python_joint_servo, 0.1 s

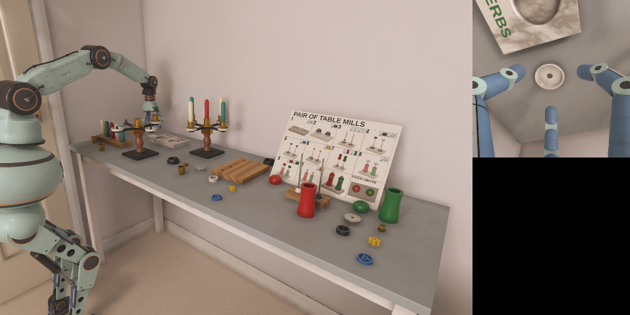R joints -11 53 56 -2 62 -123, 628 126 74, -1 -1 -100, -71 70 0, 70, tips 0 -43 146, 37 22 147, -37 21 147. Torso joints 266. Base. Camera -344 -1303 475, 73 59 -33, 63 -77 3
arm.servo_j([-0.194, 0.933, 0.986, -0.037, 1.088, -2.152])
arm.gripper.move(0.070)
arm.move_thumb(0.000, -0.043, 0.146)
arm.move_index(0.037, 0.022, 0.147)
arm.move_middle(-0.037, 0.021, 0.147)
torso.move(0.266)
base.move(0.000, 0.000, 0.000)

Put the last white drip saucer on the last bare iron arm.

arm.servo_j([-0.217, 0.990, 0.924, -0.042, 1.081, -2.162])
arm.move_thumb(0.000, -0.042, 0.146)
arm.move_index(0.037, 0.021, 0.147)
arm.move_middle(-0.037, 0.022, 0.146)
